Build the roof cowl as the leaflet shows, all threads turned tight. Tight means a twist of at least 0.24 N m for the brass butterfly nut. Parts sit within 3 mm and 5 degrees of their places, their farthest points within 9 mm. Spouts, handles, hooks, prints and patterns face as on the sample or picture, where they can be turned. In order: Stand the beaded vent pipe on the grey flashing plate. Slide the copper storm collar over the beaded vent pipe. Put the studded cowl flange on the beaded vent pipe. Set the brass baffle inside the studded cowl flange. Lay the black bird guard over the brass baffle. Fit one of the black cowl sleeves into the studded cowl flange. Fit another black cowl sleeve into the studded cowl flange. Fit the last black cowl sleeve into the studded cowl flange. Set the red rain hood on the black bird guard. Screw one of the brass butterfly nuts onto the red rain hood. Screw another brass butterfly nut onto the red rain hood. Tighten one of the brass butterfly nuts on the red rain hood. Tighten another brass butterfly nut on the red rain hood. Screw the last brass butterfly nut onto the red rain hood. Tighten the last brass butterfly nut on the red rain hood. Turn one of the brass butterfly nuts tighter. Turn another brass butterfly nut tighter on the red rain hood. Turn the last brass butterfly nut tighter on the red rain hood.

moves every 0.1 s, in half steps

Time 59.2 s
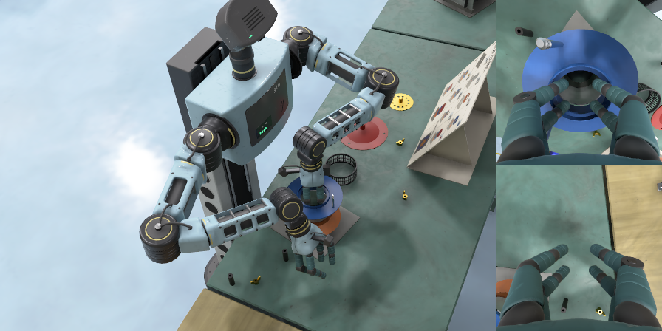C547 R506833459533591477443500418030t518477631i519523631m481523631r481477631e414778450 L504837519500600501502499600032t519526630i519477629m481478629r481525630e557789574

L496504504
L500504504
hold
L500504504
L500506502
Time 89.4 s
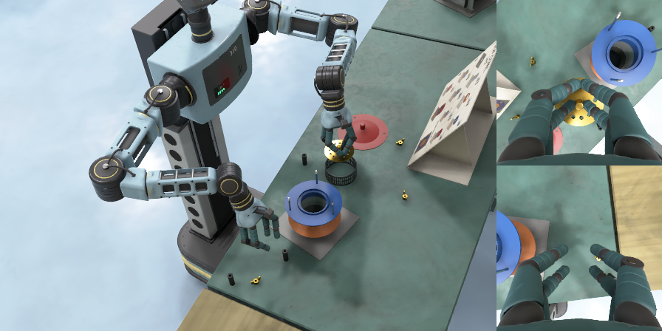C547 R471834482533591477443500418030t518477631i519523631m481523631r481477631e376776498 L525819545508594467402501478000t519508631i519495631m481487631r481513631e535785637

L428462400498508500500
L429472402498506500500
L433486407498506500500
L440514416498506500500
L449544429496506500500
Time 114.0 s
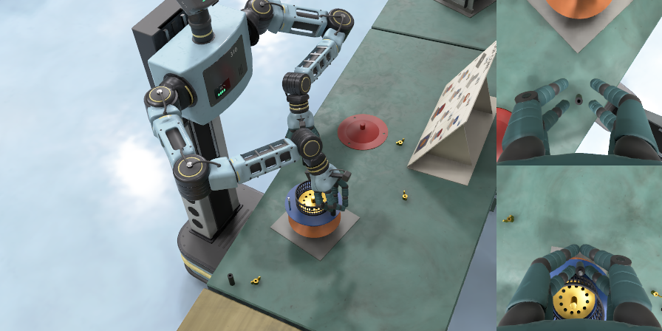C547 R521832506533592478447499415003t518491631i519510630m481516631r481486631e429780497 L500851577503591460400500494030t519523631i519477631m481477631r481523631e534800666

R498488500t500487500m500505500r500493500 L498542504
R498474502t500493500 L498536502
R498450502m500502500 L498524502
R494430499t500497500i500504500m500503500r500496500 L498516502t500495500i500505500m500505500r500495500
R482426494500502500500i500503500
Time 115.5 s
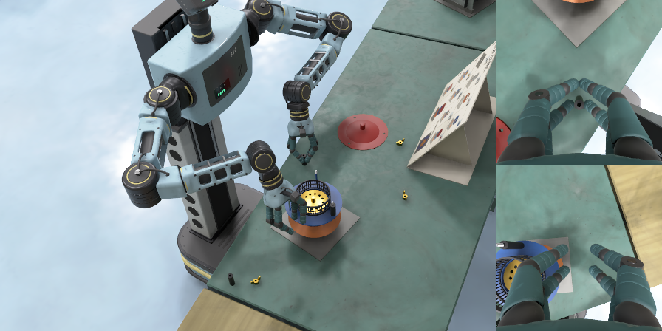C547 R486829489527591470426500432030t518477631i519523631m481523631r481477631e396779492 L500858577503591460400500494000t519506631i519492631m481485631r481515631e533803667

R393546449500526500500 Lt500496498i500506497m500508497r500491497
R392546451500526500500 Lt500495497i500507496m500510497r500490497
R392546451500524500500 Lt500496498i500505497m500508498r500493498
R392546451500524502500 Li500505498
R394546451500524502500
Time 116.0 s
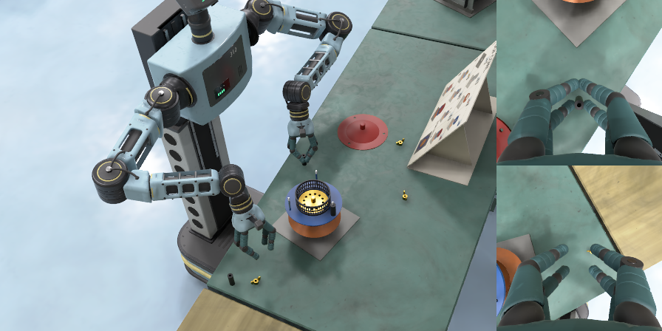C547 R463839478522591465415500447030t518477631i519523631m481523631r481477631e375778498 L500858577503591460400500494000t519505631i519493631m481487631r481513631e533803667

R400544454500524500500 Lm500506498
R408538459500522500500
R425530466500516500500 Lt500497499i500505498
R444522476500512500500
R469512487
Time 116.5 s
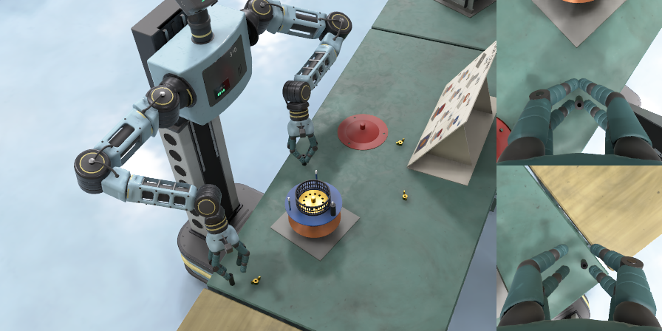C547 R445847469517591463408501460030t518477631i519524631m481523631r481477631e364776505 L500858577503591460400500494000t519505631i519493631m481487631r481514631e533803667

Lt500498499i500504498
hold
hold
L500488502
L500472500
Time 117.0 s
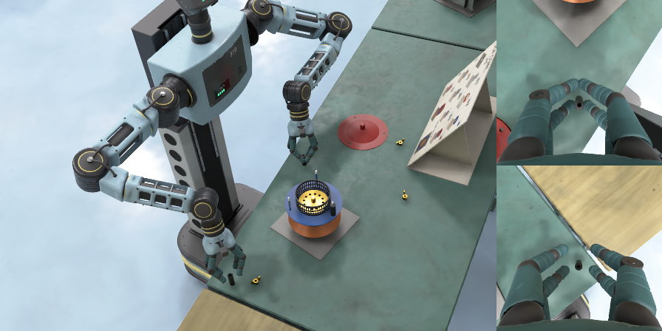C547 R443848468516591463408500461030t518477631i519524631m481523631r481477631e363775505 L500858577503591460400500494000t519505631i519493631m481487631r481514631e533803667

L501448492498498500500
L504428480
L508412459500496500500
L512404439500494500500
L516402419500490500500
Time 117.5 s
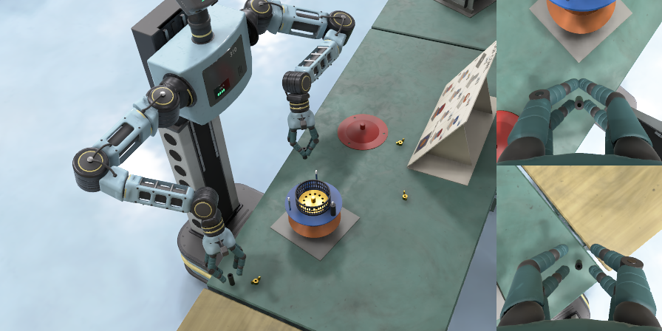C547 R443848468516591463408500461030t518477631i519524631m481523631r481477631e363775505 L501843570503591459400500491000t519505631i519493631m481487631r481514631e536798660

L519404407500490500500
L520406402500490500500
L520406402500490500500
L518410401498490500500
L518416403498490500500
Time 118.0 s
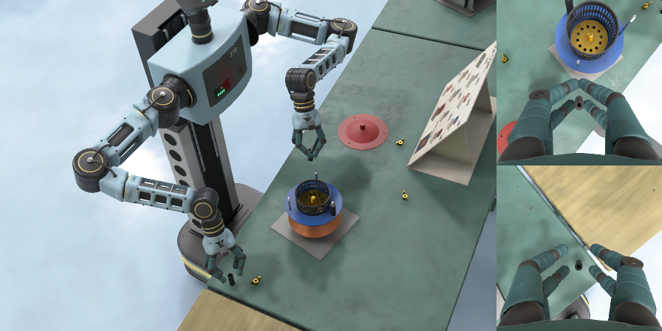C547 R443848468516591463408500461030t518477631i519524631m481523631r481477631e363775505 L506823549506592461401500484000t519505631i519493631m481487631r481513631e535789638

L517436413498490500500
L515460429498490500500
L511486451
L509504471i500503498
L505510486t500498499
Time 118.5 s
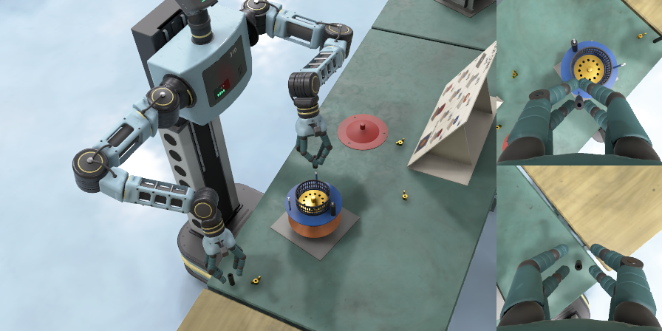C547 R443848468516591463408500461030t518477631i519524631m481523631r481477631e363775505 L509815534508592461402499478000t519505631i519492631m481487631r481513631e531784625

L502508496
hold
hold
hold
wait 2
L500500504498498500500t500499499
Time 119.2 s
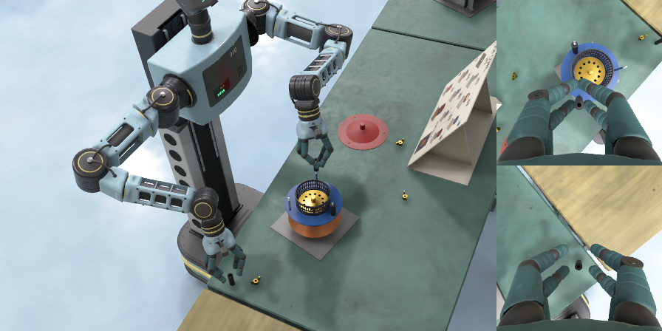C547 R443848468516591463408500461030t518477631i519524631m481523631r481477631e363775505 L509816534508591460402500478000t519505631i519492630m481487631r481513631e530784625

L497500506
L497502506
L497504506
L500510504t500498499
L500516502
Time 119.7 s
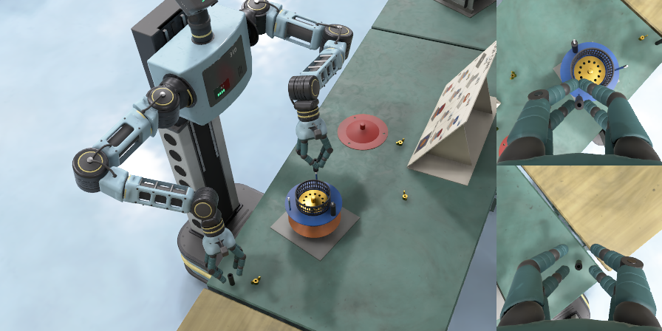C547 R443848468516591463408500461030t518477631i519524631m481523631r481477631e363775505 L509818534509591460403499477000t519506630i519492630m481487631r481513631e531785626

L500526502
L500536502
L500548504
L500554504
L500552504
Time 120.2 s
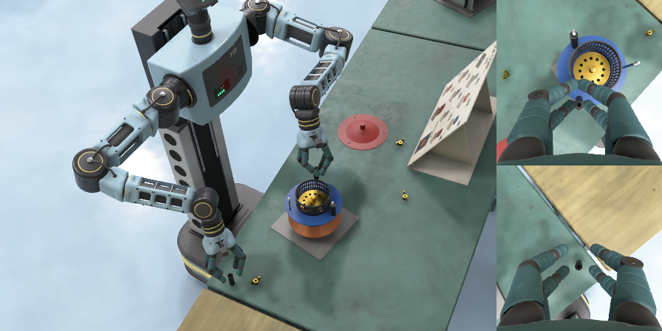C547 R443848468516591463408500461030t518477631i519524631m481523631r481477631e363775505 L509827534509591460403499477000t519506630i519492630m481487631r481513631e530789627

L500544504
L498532504
L498518504i500504499
L498508502
L500502502
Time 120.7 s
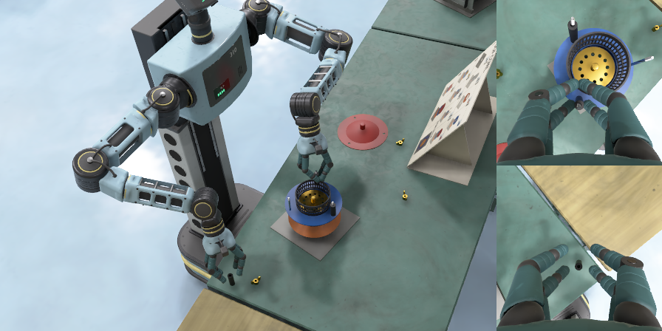C547 R443848468516591463408500461030t518477631i519524631m481523631r481477631e363775505 L509832534509591460403499477000t519506630i519493630m481487631r481513631e530792628

hold
hold
R500506504 Lt500500499i500502499m500505498r500495498
R498516504 Lt500506500i500495500m500500499r500499499
R497530506500500502500 Lt500513501i500488501m500495500r500505500
R497540506 L500498504t500514501i500486501m500494500r500506500
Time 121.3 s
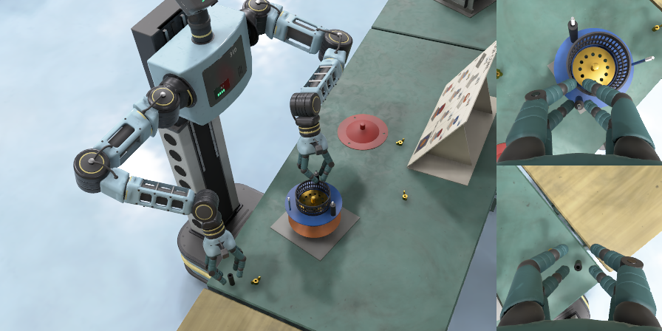C547 R443852468516592463408500461030t518477631i519524631m481523631r481477631e364776505 L509832534509591460403499477012t519515631i519486631m481484631r481516631e530792627

R499540506 L500488504m500494500r500506500
R500534504498500500500 L500474504t500504500i500495500
R500524504 L500450504m500498500
R500514504t500505500i500494500m500495500r500505500 L501430506t500505500i500495500m500494500r500506500
R500506502 L508426517500498500500m500495500
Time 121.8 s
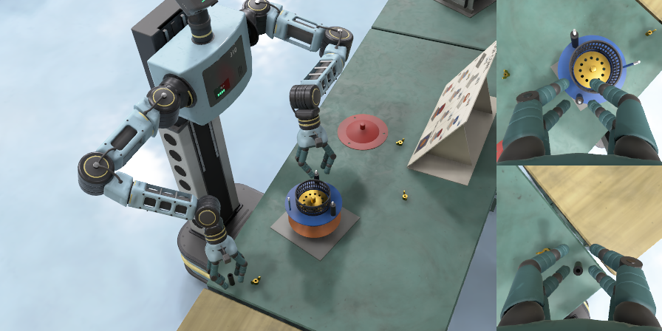C547 R443858469515591462408499461025t518480631i519521631m481521631r481479631e366777504 L509824534509591460403499477030t519523631i519477631m481477631r481523631e531789627

Rt500506500i500494500m500495500r500505500 L517436532500494500500
Rt500506500i500494500m500495500r500505500 L531466555500490500500t500501500
Rt500506500i500494500m500495500r500505500 L543496575502486500500
Rt500506500i500494500m500495500r500505500 L553524590504484500500
Rt500506500i500494500m500495500r500505500 L558540598504482500500
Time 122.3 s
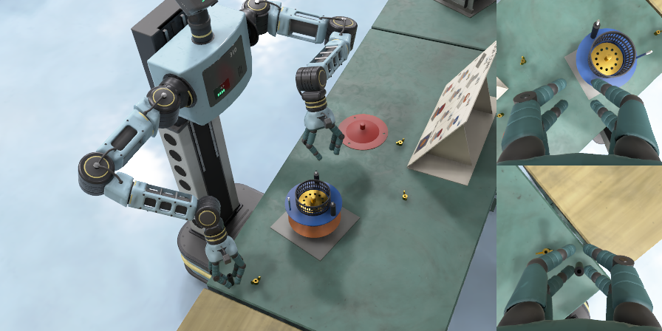C547 R443858469516591462408500461008t518489631i519512631m481514631r481485631e366777503 L517820548512591461405500469035t519526631i519474631m481475631r481526631e535786637

Rt500506500i500494500m500495500r500505500 L560548603504482500500
Rt500506500i500494500m500500499r500500499 L560550605504482500500
Ri500494500m500501500r500499500 L560552605504480500500
Rt500503498i500495497m500492497r500508497 L560552605506480503500
Ri500495496m500491497r500509497 L562550605504480502500
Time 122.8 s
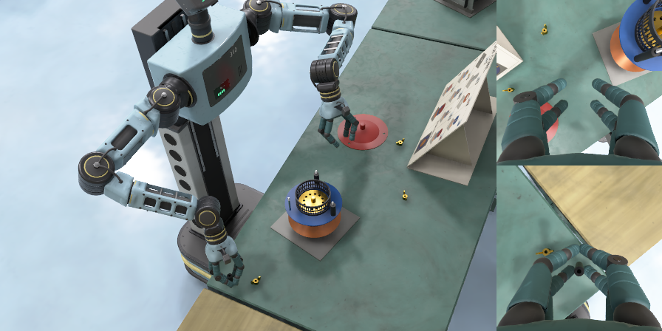C547 R443858468516591462408500461000t518494631i519507631m481513631r481486631e366777503 L530831569517592465410500456035t519526631i519474631m481475631r481526631e538790660

Ri500496497m500493498r500507498 L562550605504482502500
Ri500497498 L560550605504482500500
L560550605504482500500
L560550605504480500500
L560548603504480502500
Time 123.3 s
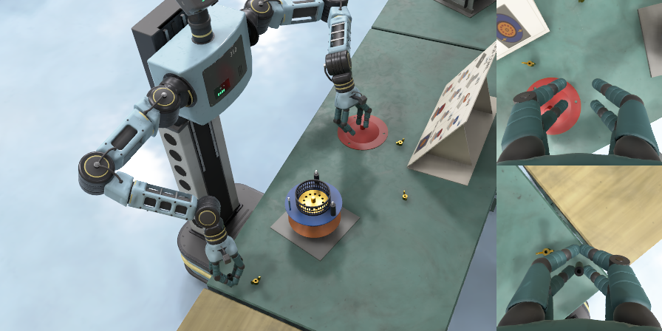C547 R443858469516591462408500461000t518494630i519507630m481513631r481486631e366777503 L543842591520593470417500444035t519526631i519474631m481475631r481526631e533791683

L556546598504482502500
L551542590504484502500
L541534572504486500500
L531524553502490500500
L517514532
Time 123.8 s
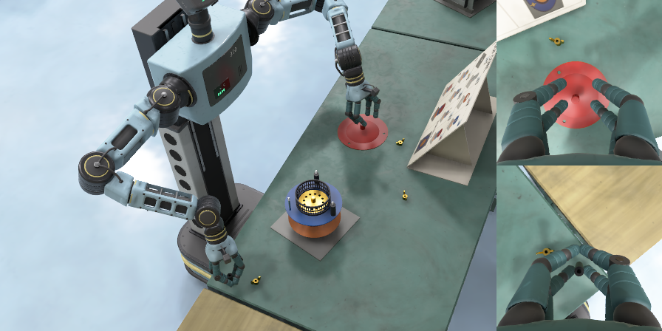C547 R443858469516591462408500461000t518494630i519507630m481513631r481486631e366777503 L553850607522594474423500436035t519526631i519474631m481475631r481526631e527788696

hold
hold
L500500502
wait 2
R498488502
R500474504
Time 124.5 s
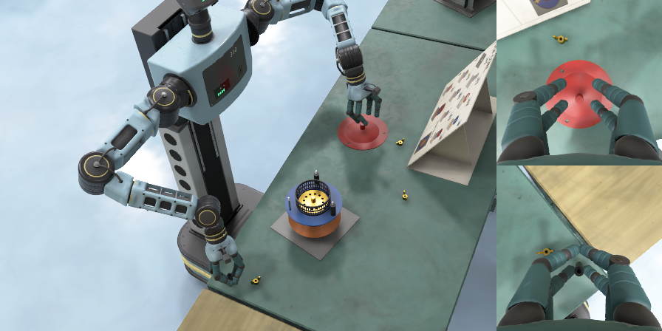C547 R443857469515591462408500461000t518494630i519507630m481513631r481486631e366777503 L554850608522594474424500435035t519526631i519474631m481475631r481526631e526787697

R505454509500498500500
R515438516500492500500
R529428529500484500500
R544424543500476500500
R558428558500468500500
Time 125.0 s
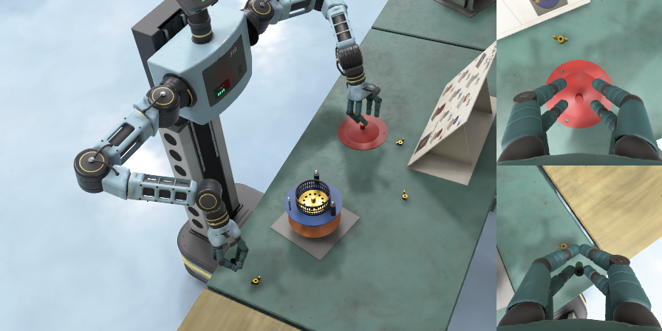C547 R449844474519591464412500452000t518494630i519507630m481513631r481486631e364775505 L553850608522594474424500435035t519526631i519474631m481475631r481526631e526787697

R570432567500462500500
R575436572500460500500
R579440576502458500500
R579440576502458500500
R579440576502458500500e561502470 Le502500500
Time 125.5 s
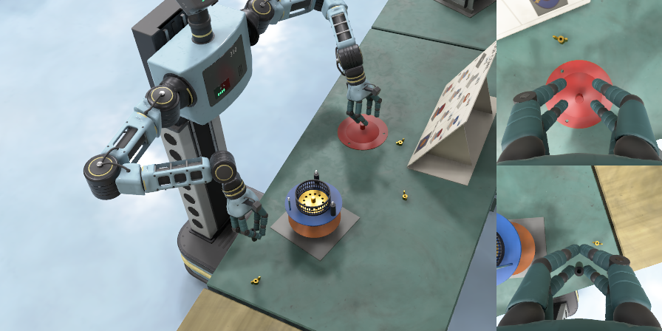C547 R465831490529592472430499428000t518494630i519507630m481513631r481486631e372777500 L554850608522594474424500435035t519526631i519474631m481475631r481526631e526787697

R577440574500458500500
R577440574500458500500
R577440576500456498500
R577444574502458498500
R570456567502462498500
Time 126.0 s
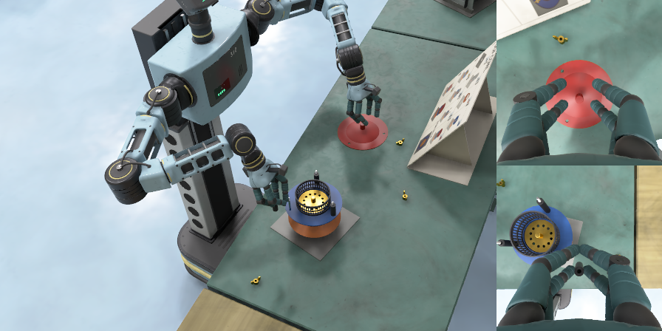C547 R482818506536592482456500410000t518494630i519507630m481513631r481486631e388776494 L554850608522594474424500435035t519526631i519474631m481475631r481526631e526787697

R560470558502466500500
R544488545500474500500
R529500531500482498500
hold
R505502507
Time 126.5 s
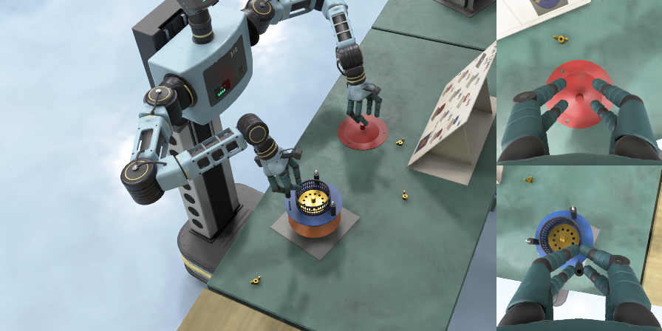C547 R490816513538592488470500405000t518494630i519507630m481513631r481486631e398776492 L554850609522594474424500435035t519526631i519474631m481475631r481526631e526787697

R500500502
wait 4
R496500500
hold
hold
R498498500
hold
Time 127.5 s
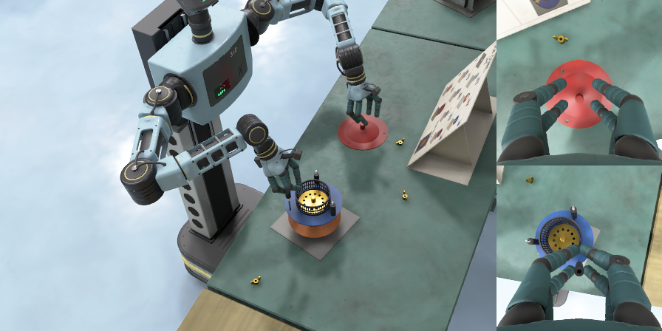C547 R490816513539591488470500405000t518494630i519507630m481513631r481486631e398776492 L554850608522594474424500435035t519526631i519474631m481475631r481526631e526787697

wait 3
R500500502
R500504502
R500508502
R498516502
R498526502
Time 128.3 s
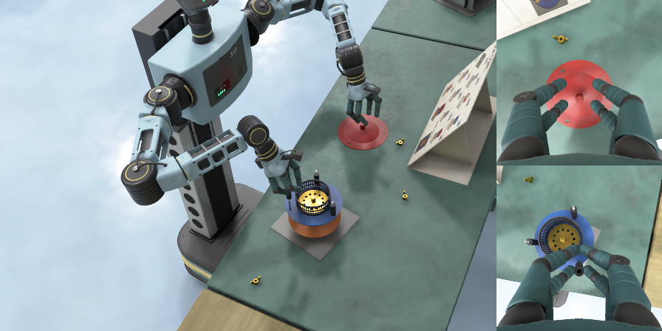C547 R491818513539591488470500405000t518494630i519507630m481513631r481486631e398776492 L554850608522594474424500435035t519526631i519474631m481475631r481526631e526787697

R496538502
R498550502
R498556502t500501499i500497499
R498552502
R498544502
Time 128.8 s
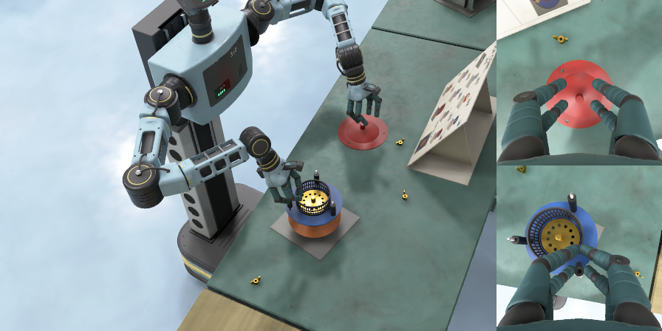C547 R491829513539591488470500405000t518494630i519507630m481513631r481486631e398779492 L554850608522594474424500435035t519526631i519474631m481475631r481526631e526787697

R498530500t500502500i500496499
R498520502
hold
Rt500502499
hold
hold
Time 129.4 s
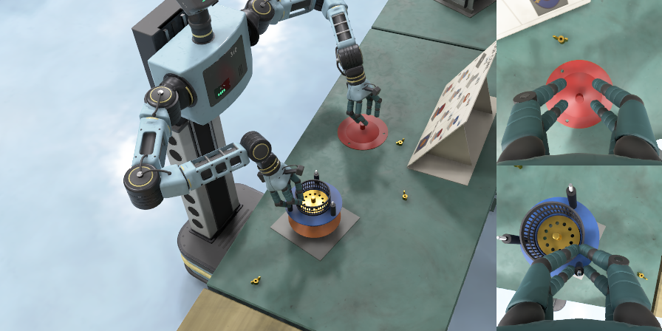C547 R491832514539591488470500405000t518494631i519507631m481513631r481486631e398781492 L554850609522594474424500435035t519526631i519474631m481475631r481526631e526787697

Rt500501499i500498499m500495498r500505498 L498506500
Rt500495500i500504500m500500499r500501499 L496514500
R498498500t500488501i500511501m500505500r500495500 L494530501
R498496500t500487501i500513501m500507500r500494500 L494540501500498498500
R498486500i500510500m500507500r500494500 L496544502
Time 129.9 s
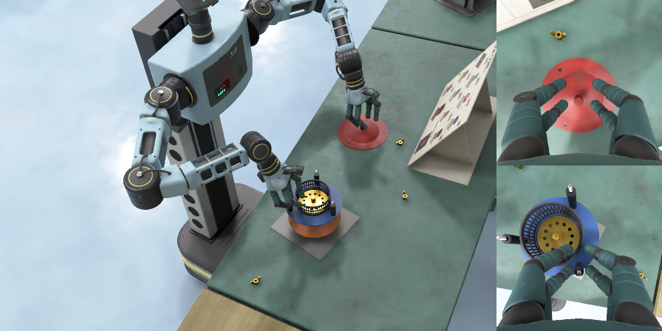C547 R491832513539591488470500405019t518482631i519517631m481518631r481482631e398781492 L553856608522594474424500435035t519526631i519474631m481475631r481526631e526789697

R498474500m500504500 L496538502
R496450500m500501500r500499500e500476498 L498528502500500500500
R494432495500498502500t500501500i500499500m500499500r500501500e502472500 L498518502t500495500i500506500m500505500r500494500
R487430487500492504500i500499500
R478448476501484508500 Lt500495500i500506500m500505500
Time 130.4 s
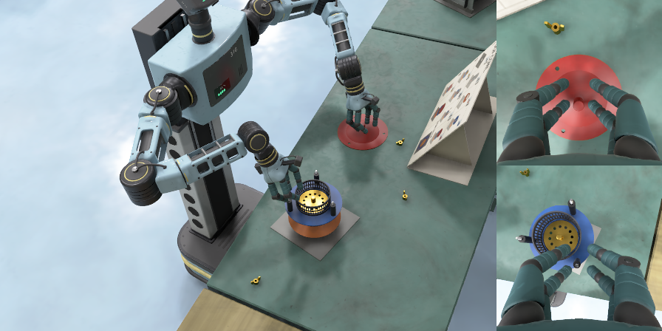C547 R490821512538592489473500404022t518481631i519519631m481520631r481481631e397777492 L553861609522594474424500435026t519521631i519479631m481478631r481521631e526791696

R468484459503476512500 Lt500495500i500506500m500505500r500494500
R457520443504468517500 L498498500t500495500i500506500m500505500r500494500
R451548433502462518500 Lt500495500i500506500m500505500r500494500
R447562428502458520500 Lt500495500i500506500m500505500r500494500
R445568428500458520500 Lt500495500i500506500m500505500r500494500
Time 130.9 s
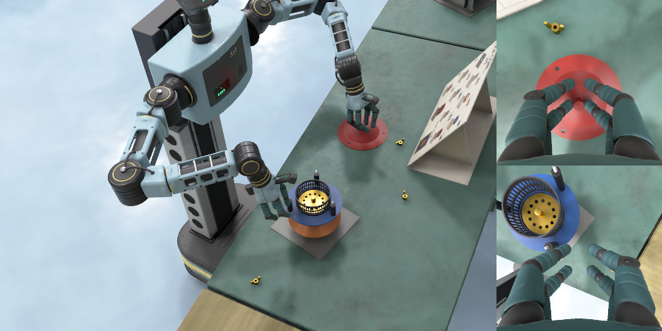C547 R480827499528596499498500400022t518481631i519519631m481519631r481481631e389777493 L553860608522594474424500435011t519514631i519487631m481484632r481515632e526791696

R443570428500458520500 Lt500495500i500506500m500500499r500499500
R443570428498458520500 Lt500495500i500506500m500500499r500500499
R445570428496456522500 Lt500495500i500506500
R445570428494456521500 Lt500495500
R445570428492456521500 Lt500497499i500505498m500506499r500493498
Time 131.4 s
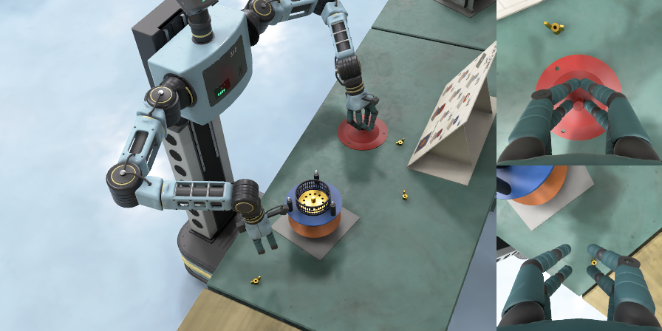C547 R469843484512599504530501404022t518481631i519519631m481519631r481481631e387780494 L553861608523594474424500435000t519507632i519494632m481483631r481515631e526791696

R447566432492458519500 Lt500489494i500518490m500520492r500479491
R452560439492462517500 Lt500494496i500511494m500512496r500486495
R461550450493470513500 Lt500499499i500503498m500504498r500495498
R470536463493476509500 Lt500500499
R480522478
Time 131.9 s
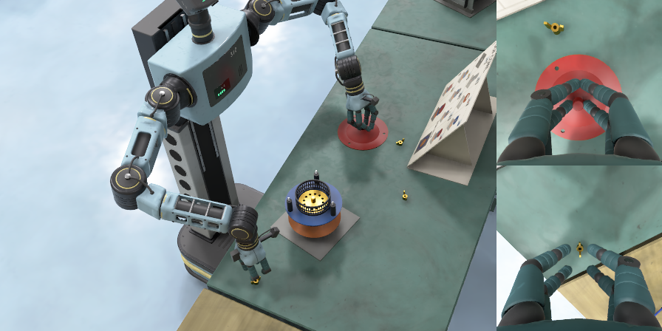C547 R460854472501600501552501414022t518481631i519519631m481519631r481481631e388782494 L553861608523594474424500435000t519508630i519495631m481483631r481513631e526791696

Li500503498
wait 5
R500498502 Li500503499
hold
Lt500498500
R500498502
hold
hold
L498486502
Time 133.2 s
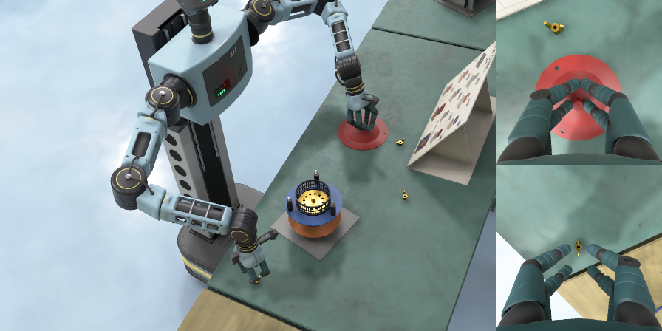C547 R459855471500600500553500415022t518481631i519519631m481519631r481481631e388782494 L553861608523594474424500435000t519508631i519494630m481483631r481513631e526791696

L498472500
L493450491500502500500
L486432480500504500500
L472420461500508500500
L460416442500512500500
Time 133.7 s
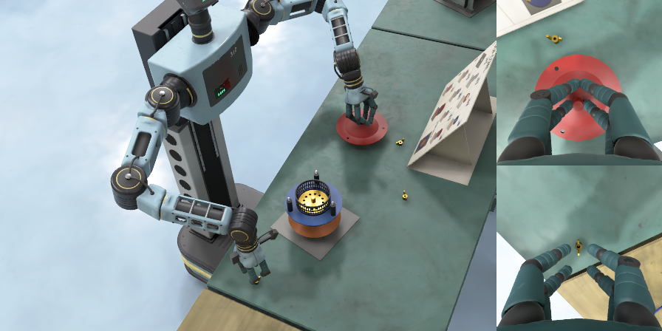C547 R459855471500600500553500415022t518481631i519519631m481519631r481481631e388782494 L551850605522594473423500437000t519508631i519494630m481483631r481513631e527789695

L448422422500514500500
L439426409500518500500
L433430403500518500500
L432432401500520500500
L432434401500520500500e532494387
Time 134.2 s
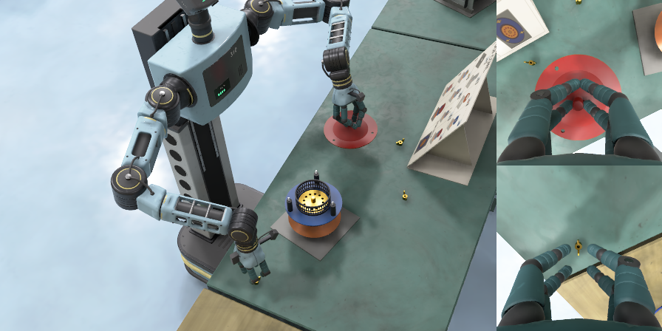C547 R459855471500600500553500415022t518481631i519519631m481519631r481481631e388782494 L539834586519594471416501446000t519508631i519494630m481483631r481513631e535790678

L432432401500520500500
L432432401500520500500
L430434400498520500500
L430440398498520500500
L430448398498520500500
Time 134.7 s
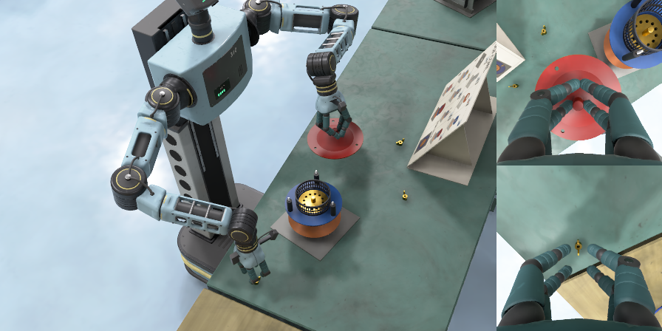C547 R459855471500600500553500415022t518481631i519519631m481519631r481481631e388782494 L524821564514594469409501460000t519508631i519494630m481483631r481513631e538787652

L428462396498520500500
L426478394498520500500
L430494398498520500500
L437504409498518500500
L451510429498514500500
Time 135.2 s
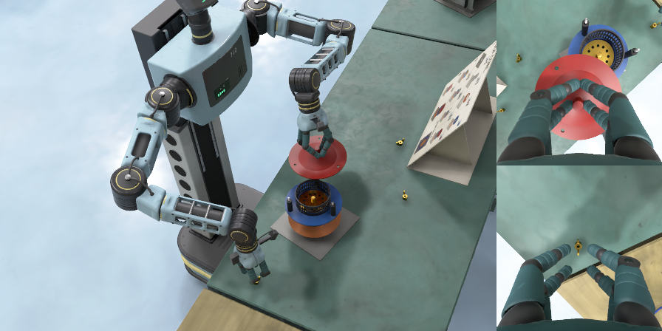C547 R459855471500600500553500415022t518481631i519519631m481519631r481481631e388782494 L509816541510594468404501473000t519508631i519494630m481483631r481513631e532783628

L465512450498510500500
L483508474
L493504491
hold
hold
